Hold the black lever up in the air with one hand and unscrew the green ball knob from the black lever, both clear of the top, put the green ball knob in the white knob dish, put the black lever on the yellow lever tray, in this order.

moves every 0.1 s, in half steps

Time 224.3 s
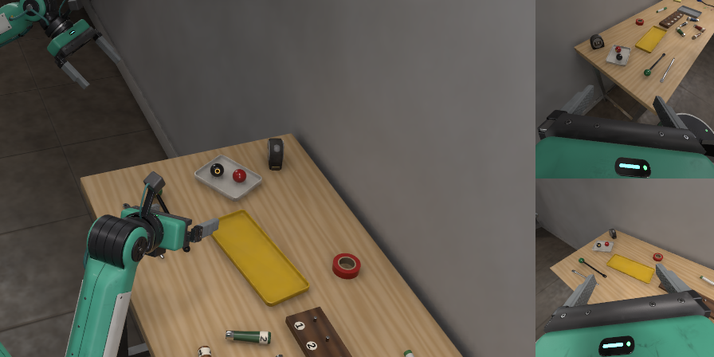C540 R482743508543544579590484460110e437794415 L422767654572559464450509414110e302782666

R498498498 L498498500
R498492498 L498492498
R498480498e502482502 L498480498e504482501
R498464500e500466502 L498462498e502466500
R496450499e502452500 L496448499e504454501
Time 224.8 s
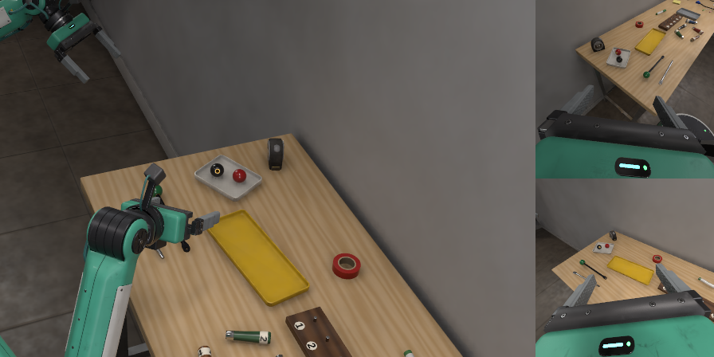C540 R482737508543544579590484460110e438790415 L422761654572559464450509414110e303778666

R496446497e506450501 L496446499e506454501
R498450498e504452501 L498450500e506456501
R500454500e502456500 L498454498e504456501
R498462500e498462502 L498462498e500460498
R498474498e491474502 L498474500e499470496
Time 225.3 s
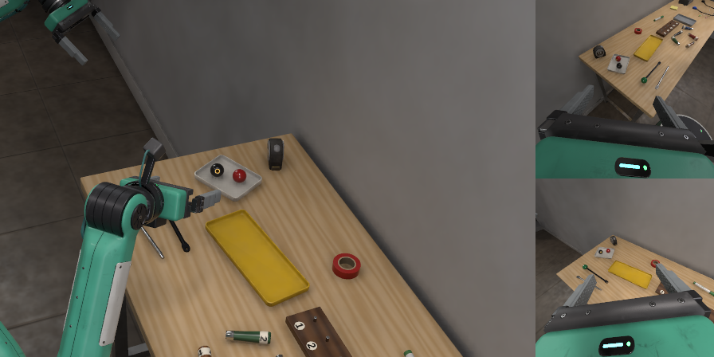C540 R482726508543545578590484460110e438777415 L422750654572559464450509414110e303766666

hold
L498498498
hold
hold
hold
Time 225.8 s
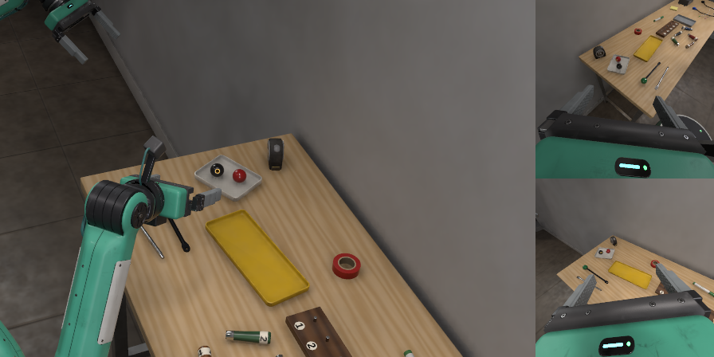C540 R482725508543545579590484460110e437776415 L422749654572559464450509414110e302764665

R493512513498496500460 L499498496503502496460
R490528529496490501460 L500500492503504494460
R489546549493484503460 L502502490503506493460
R486560561493480503460 L503502486506508489500
R485570570491478504468 L503502482507510485500
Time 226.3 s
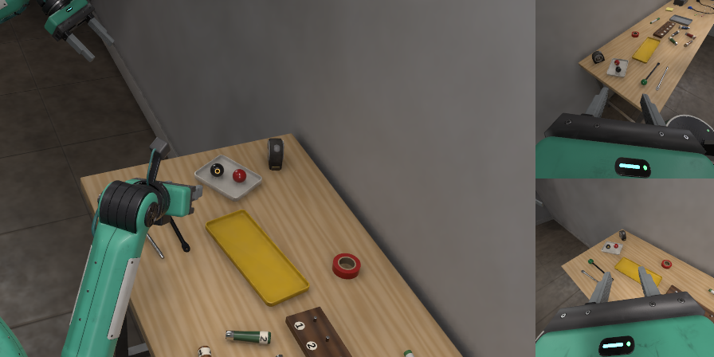C540 R481735517534548581594484470049e438779418 L423750652574556462447514417060e302766664

R482574574491478504500 L504502478507512483500
R482572574489478504500e509526549 L504504476509512483500
R482574574489476504500 L506504477509512483500
R484574574489476504500 L506504477509512483500
R484574572491476504500 L504504476510514481500
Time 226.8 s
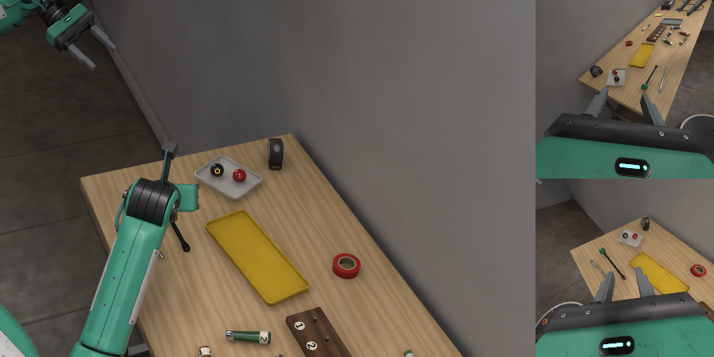C540 R477755538515557581599486492038e440785430 L424751646577547458441529424060e302772661

R482572572491476504500 L504504476510514481500
R482574572491476504500 L504504476509512483500
R484574572489476504500 L504504476509512483500
R484574572489476504500e508516567 L504504476510512481500
R482572572489476504500e507516571 L505504474510514481500
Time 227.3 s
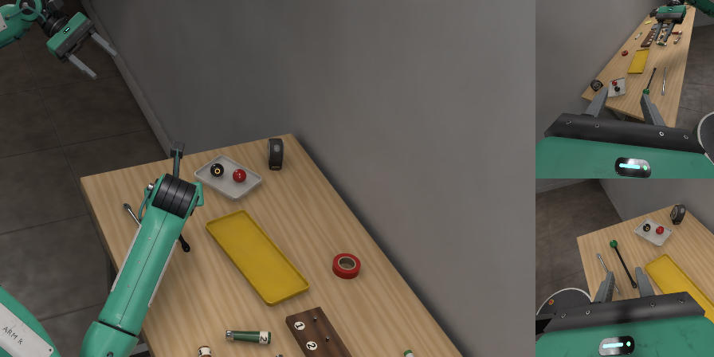C540 R473777560493566575598491518038e442789445 L426753640579537452439547436060e302778657

R483572570491478504500 L505504474509514483500
R485572570491478504500 L504504476509512483500
R485572570489476504500 L504502478509512483500
R485568566489478504500 L502502480507510485500
R486564561491480502500 L501502482506508489500
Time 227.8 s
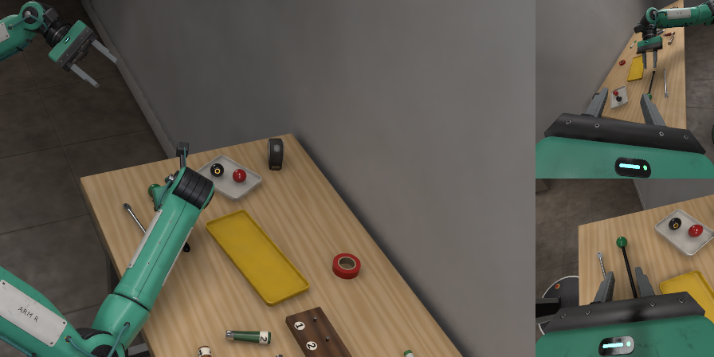C540 R469796579475572565592498538038e444791463 L428755635579530446441560446060e304784653

R489552549494484501500 L501502484506508491500
R492534533496488501500 L502500488503506493500
R495516515
L499498496
hold
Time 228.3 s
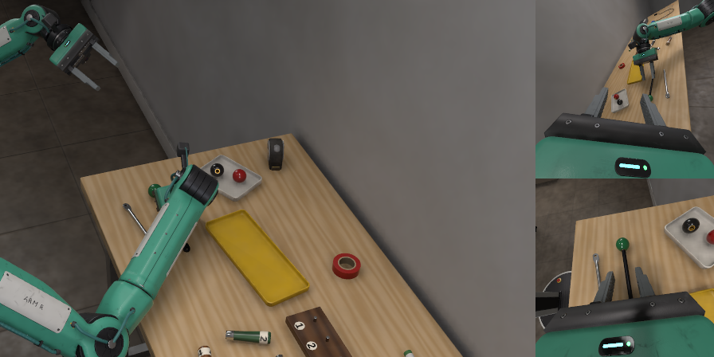C540 R467803585469573561589500545038e444790472 L428755633578528444441563449060e305786652

R501498496
hold
hold
L499496496
R499496496
hold
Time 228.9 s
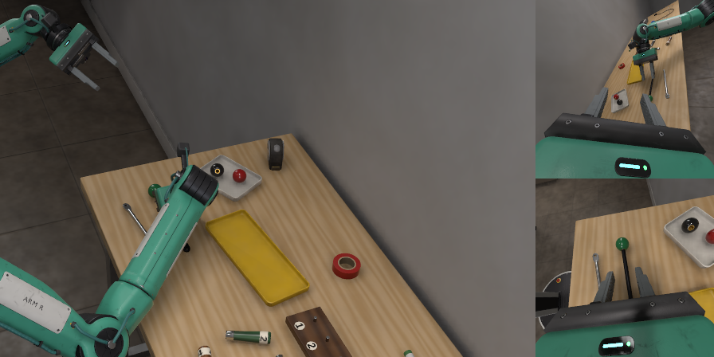C540 R468803585470573561589500545038e444790472 L428755633578528444441563449060e305786652

L499496496
hold
hold
R498510500
R497524504e490510510
